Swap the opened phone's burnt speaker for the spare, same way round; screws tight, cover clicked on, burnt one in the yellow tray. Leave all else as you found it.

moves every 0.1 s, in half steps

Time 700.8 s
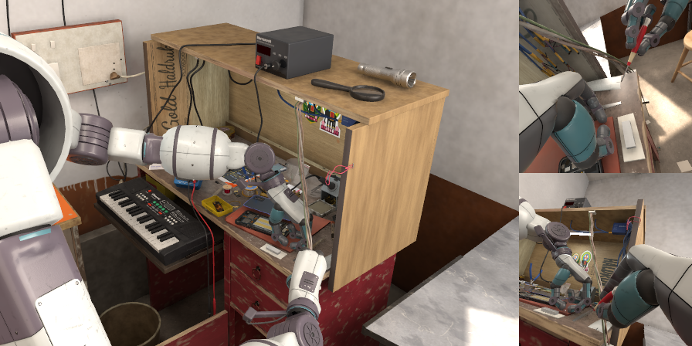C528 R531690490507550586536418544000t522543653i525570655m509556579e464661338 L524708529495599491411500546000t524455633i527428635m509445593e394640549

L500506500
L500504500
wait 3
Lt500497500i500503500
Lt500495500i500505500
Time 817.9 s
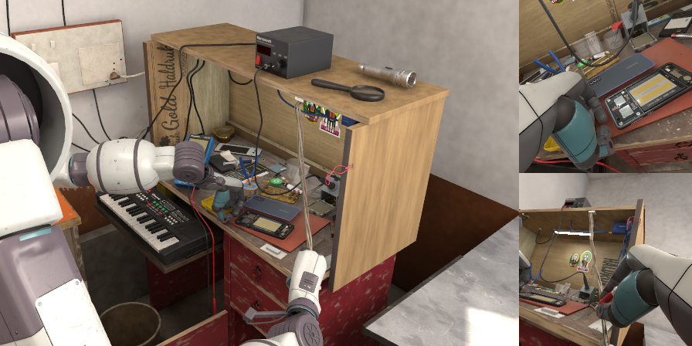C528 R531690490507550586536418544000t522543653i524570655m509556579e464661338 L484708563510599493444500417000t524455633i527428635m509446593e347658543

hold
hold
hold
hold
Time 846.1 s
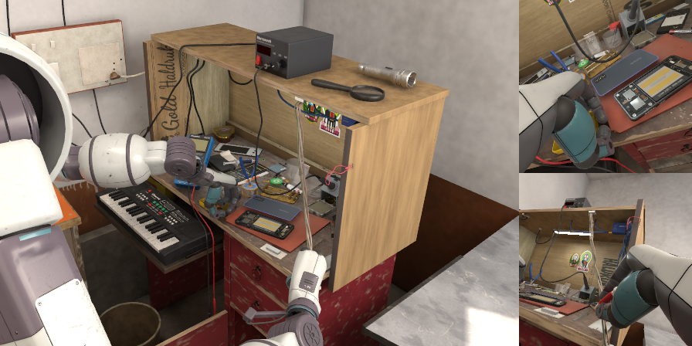C528 R531690490507550586536418544000t523542653i525569655m509556579e464661338 L479707567509599492436500423000t524456633i527428636m509446593e341655546

L493500507
L493500507
L494500509
L494500509
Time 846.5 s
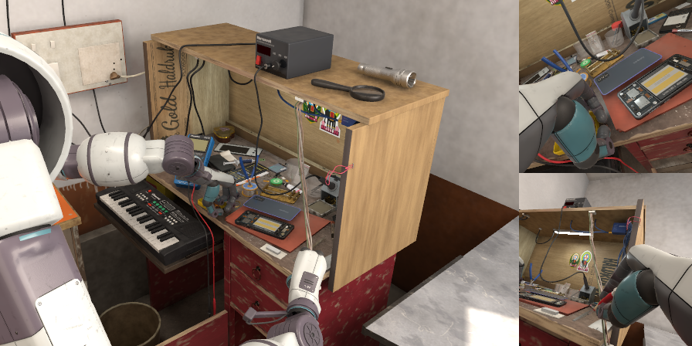C528 R531690490507550586536418544000t522542653i525569655m509556579e464661338 L478707568510599492436500423000t524456633i527428636m509446593e340655547

L492500510
L491500508
L494500506
hold
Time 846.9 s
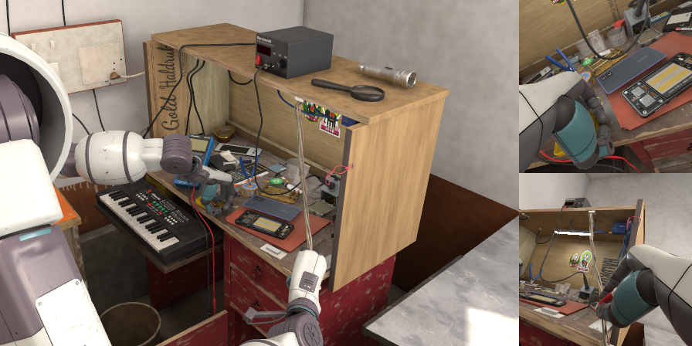C528 R531690490507550586536418544000t522542653i525569655m509556579e464661338 L476707570510599492436500423000t524456633i527428636m509446593e338654547

hold
L500500500
hold
hold
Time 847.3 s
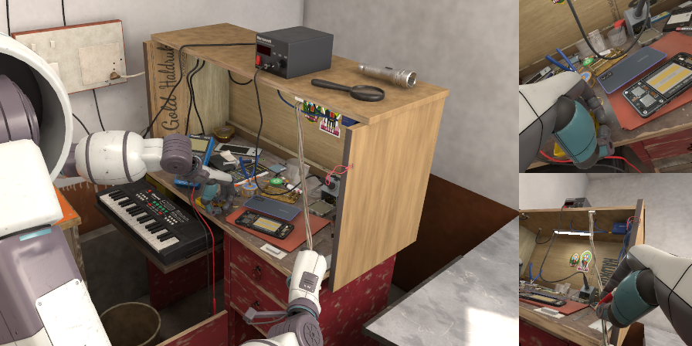C528 R531690490507550586536418544000t522542653i525569655m509556579e464661338 L476707570509599492436500423000t524456633i527428636m509446593e338654547

hold
hold
hold
hold
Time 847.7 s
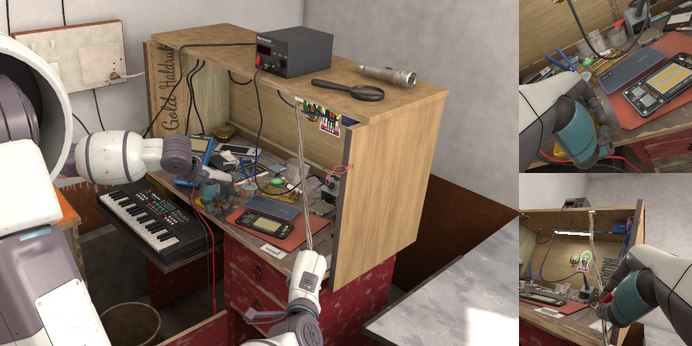C528 R531690490507550586536418544000t522542653i525569655m509556579e464661338 L476707570509599492436500423000t524456633i527428636m509446593e338654547

hold
hold
hold
hold
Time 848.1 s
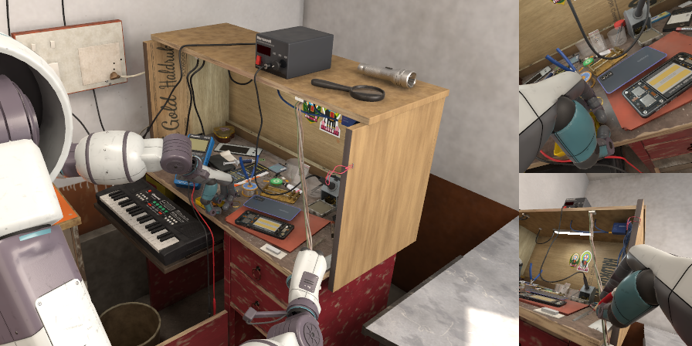C528 R531690490507550586536418544000t522542653i525569655m509556579e464661338 L476707570509599492436500423000t524456633i527428636m509446593e338654547

hold
hold
hold
hold
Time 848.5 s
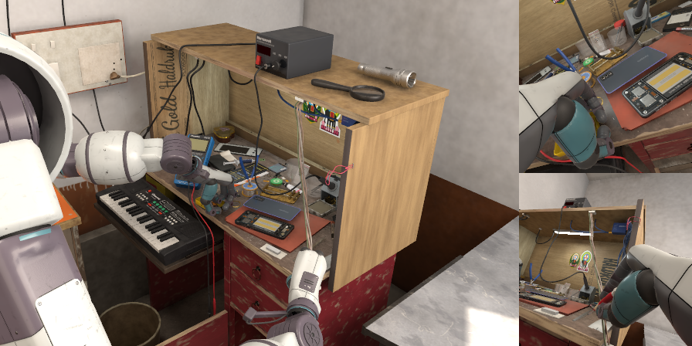C528 R531690490507550586536418544000t522542653i525569655m509556579e464661338 L476707570509599492436500423000t524456633i527428636m509446593e338654547

hold
hold
hold
hold
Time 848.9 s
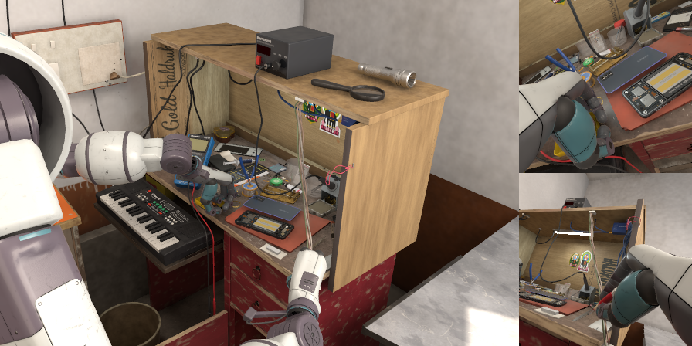C528 R531690490507550586536418544000t522542653i525569655m509556579e464661338 L476707570509599492436500423000t524456633i527428636m509446593e338654547

hold
hold
hold
hold
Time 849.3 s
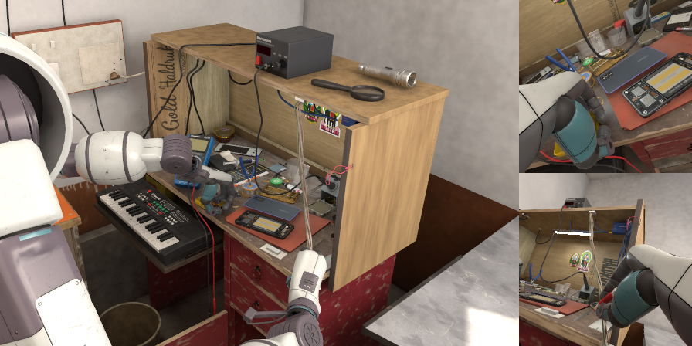C528 R531690490507550586536418544000t522542653i525569655m509556579e464661338 L476707570509599492436500423000t524456633i527428636m509446593e338654547

hold
hold
hold
hold
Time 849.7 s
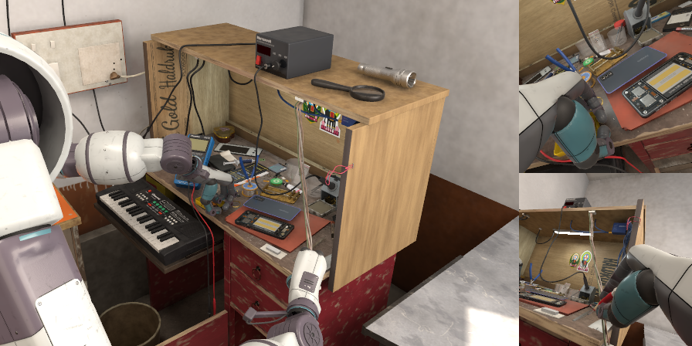C528 R531690490507550586536418544000t522542653i525569655m509556579e464661338 L476707570509599492436500423000t524456633i527428636m509446593e338654547

hold
L500490500
L502480499
L502474499
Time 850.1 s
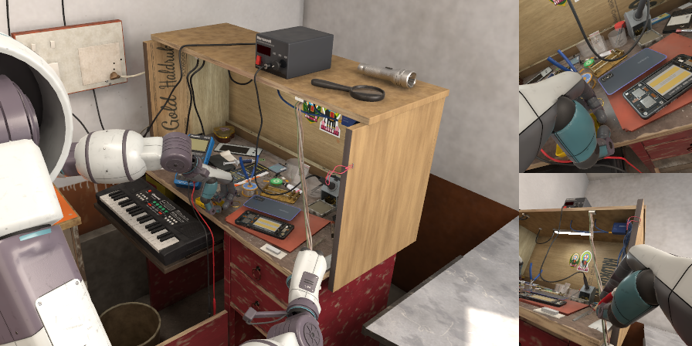C528 R531690490507550586536418544000t522542653i525569655m509556579e464661338 L476706570510599492436500423000t524456633i527428636m509446593e338654548

Rt502510497 L501476502501498502500
L497474514515492505500e509496506
L492472524530484509500e517500501
L487474532538478511500e524506494
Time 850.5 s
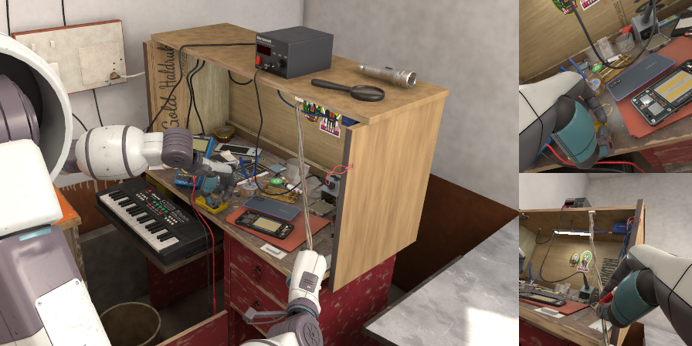C528 R531690490507550586536418544000t522543653i525570655m509556579e464661338 L475700573507600502440506420000t524456633i527428636m509446593e340653549

L487476535542474513500e530510490
L486478538544474512500
L487480539545476514500
L489486538545476514500
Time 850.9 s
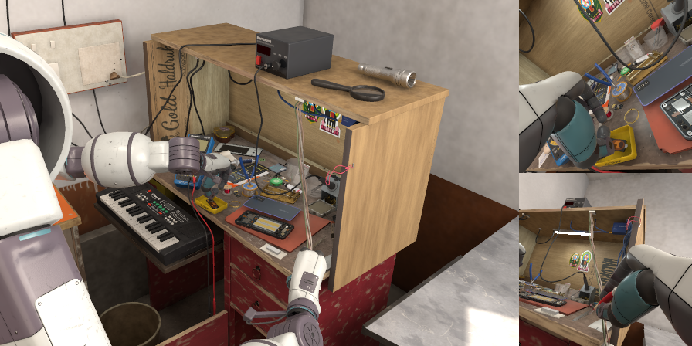C528 R531690490507550586536418544000t522543653i525570655m509556579e464661338 L472695582496595531454526415000t524456633i527428636m509446593e346655547

L489492538545474514500
L491500537544474512500
L490500540545474514500e548504493
L490502540545476514500e551502493
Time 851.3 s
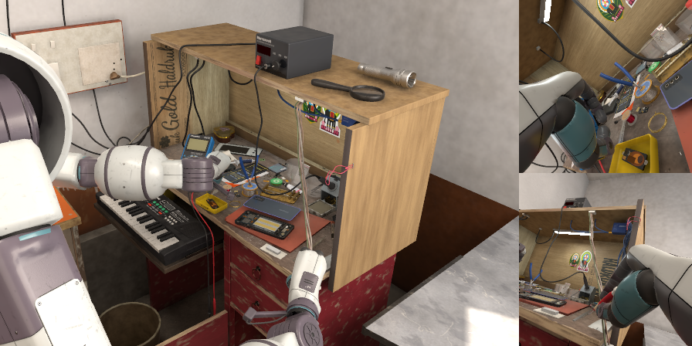C528 R531690490508550586536418544000t522543653i525570655m509556579e464661338 L469693591481581556465548419000t524456633i527428636m509446593e355657544

L489502538542476513500e548500493
L494502523529484508500
hold
hold
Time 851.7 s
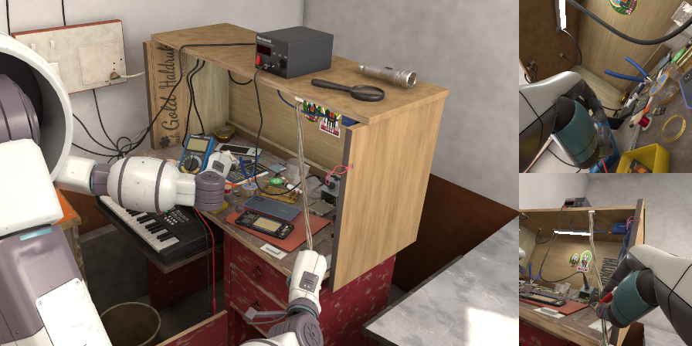C528 R531690490507550586536418544000t522543653i525570655m509556579e464661338 L468693597470567568471562427000t524456633i527428636m509446593e361657543

L500500500
hold
hold
L506500484481510496500
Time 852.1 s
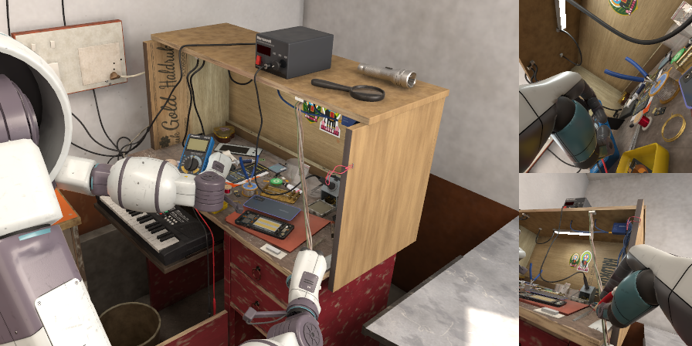C528 R531690490507550586536418544000t522543653i525570655m509556579e464661338 L468693597470567568471562427000t524456633i527428636m509446593e361657543

L513500465462520489500
L517496456454524484500
L515500457452524486500e456496509
L516504459452526486500e458492513
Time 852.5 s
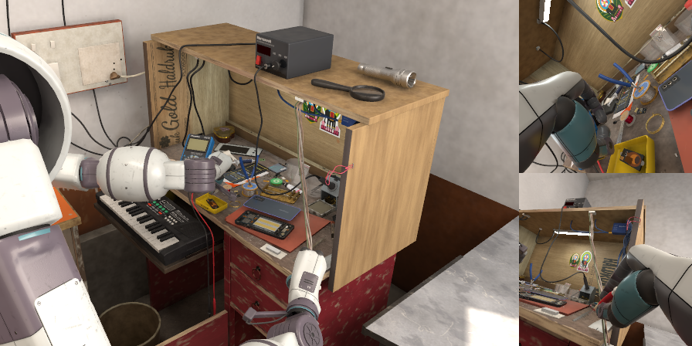C528 R531690490507550586536418544000t522543653i525570655m509556579e464661338 L471693589483583553465545418000t524456633i527428636m509446593e354657544

L519510459452526486500e460492512
L519516459451526484500
L519520459451524484500
L517526460451524484500
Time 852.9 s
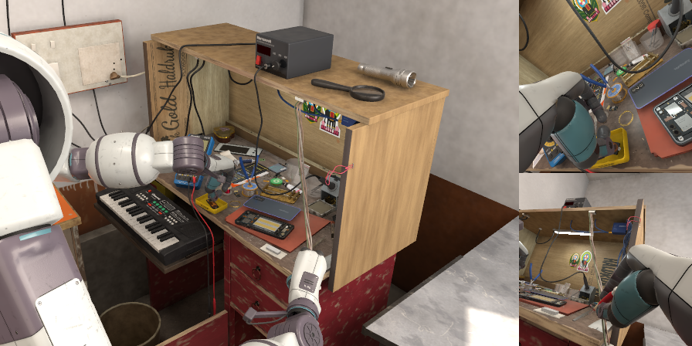C528 R531690490507550586536418544000t522543653i525570655m509556579e464661338 L476697578500598520451518414000t524456633i527428636m509446593e347656546

L518528462454524484500
L513526472464518488500
L508526483476512492500
L502528492488506496500
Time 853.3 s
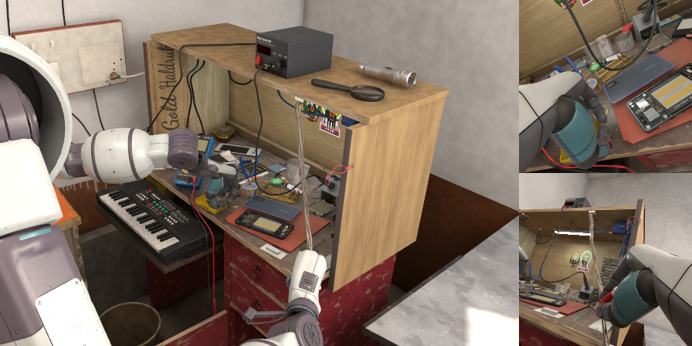C528 R531690490507550586536418544000t522543653i525570655m509556579e464661338 L479703571509599495441501419000t524456633i527428636m509446593e343655546

L501526497
L500522500e497500499
L501516502
L499508503
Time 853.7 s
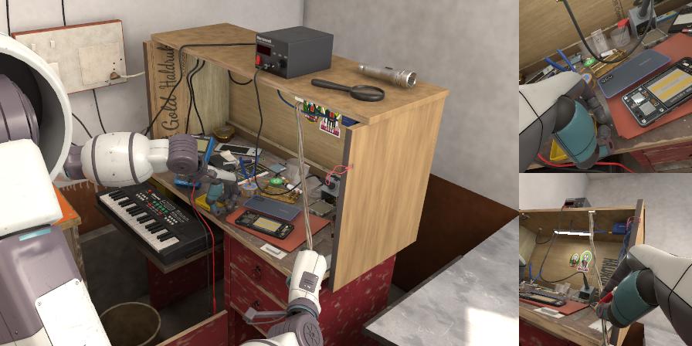C528 R531690490507550586536418544000t522543653i525570655m509556579e464661338 L479707571509599493441500420000t524456633i527428636m509446593e343656546

hold
hold
L500500500
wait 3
L502502499
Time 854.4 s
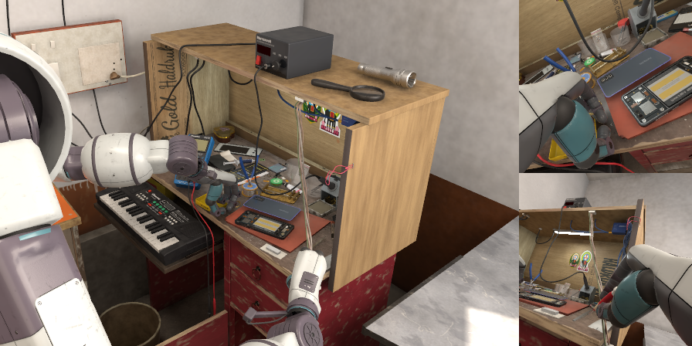C528 R531690490507550586536418544000t522543653i525570655m509556579e464661338 L479708571509599493440500420000t524456633i527428636m509446593e342656545

L502506499
hold
L500504500
L500504500
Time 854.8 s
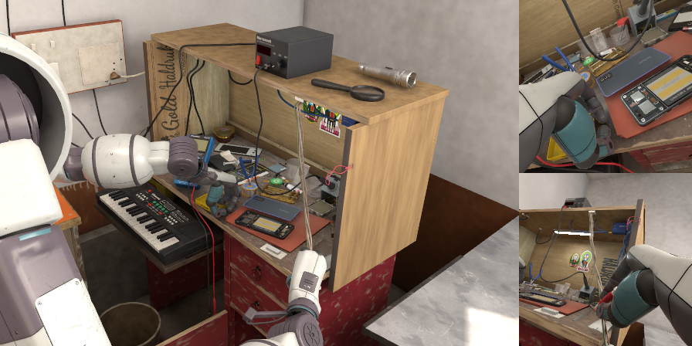C528 R531690490507550586536418544000t522543653i525570655m509556579e464661338 L479708570509599493440500420000t524456633i527428636m509446593e343656545

hold
L500504500
hold
L500504500
L500500500
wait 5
Li500500499
L502500499
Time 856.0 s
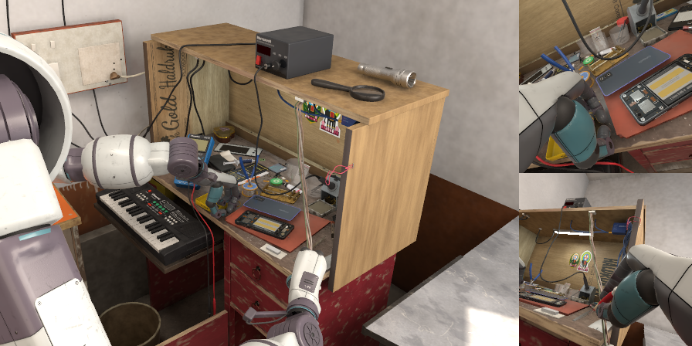C528 R531690490507550586536418544000t522543653i525570655m509556579e464661338 L479709570509599493440500420000t524455633i527428636m509446593e343656545

L502500496
L504500495i500500501
L504500495
L505500497
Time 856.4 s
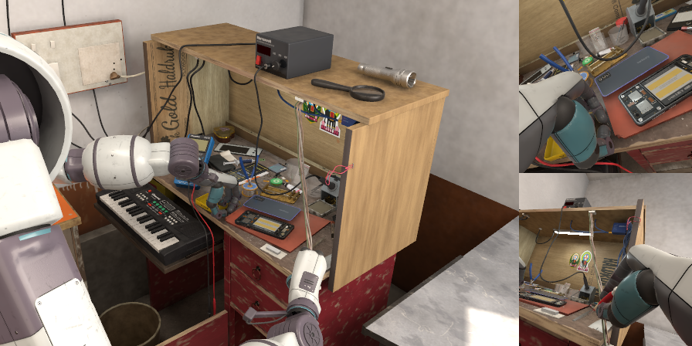C528 R531690490507550586536418544000t522543653i525570655m509556579e464661338 L480709570509599493440500420000t524455633i527428635m509446593e343657545

L505500497
L505500497
L507500496
L507500496
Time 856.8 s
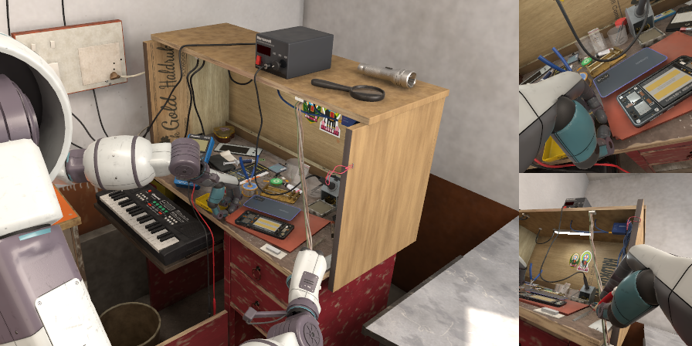C528 R531690490507550586536418544000t522543653i525570655m509556579e464661338 L481709569509599493441500420000t524455633i527428636m509446593e344657544

L507500493
L507500493
Li500500499
hold
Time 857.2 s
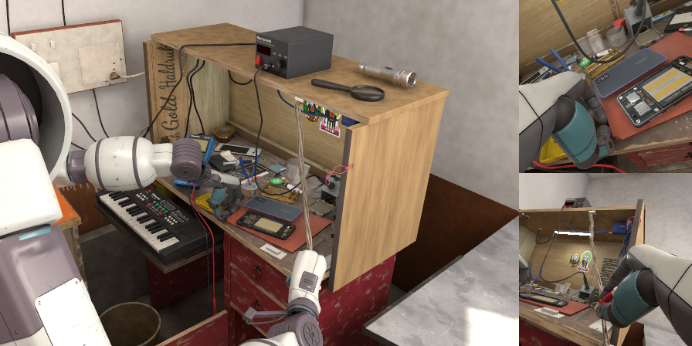C528 R531690490507550586536418544000t522543653i525570655m509556579e464661338 L482709568509599493441500420000t524455633i527428636m509446593e345657544

hold
hold
L503500498
L507500496
L508500495
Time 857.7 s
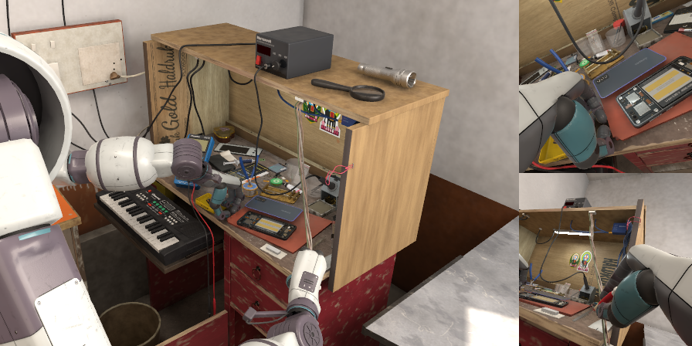C528 R531690490507550586536418544000t522543653i525570655m509556579e464661338 L482709568509599493441500420000t524455633i527428635m509446593e346657544

L507502496i500500501
hold
hold
L499502498i500499501
L496502501
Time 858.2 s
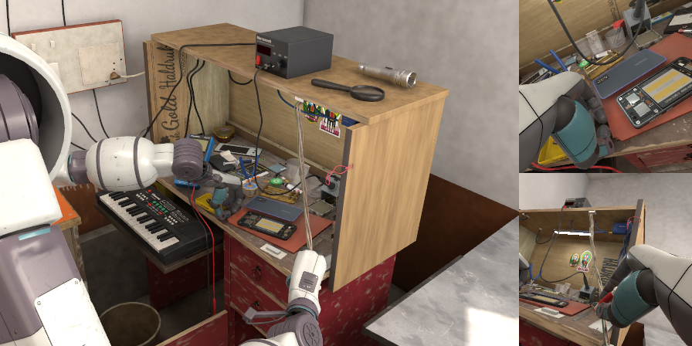C528 R531690490507550586536418544000t522543653i525570655m509556579e464661338 L483708568510599493441500420000t524455633i527429635m509446593e346657543

L493498504
L488494508i499499501
L486490511
L484494513
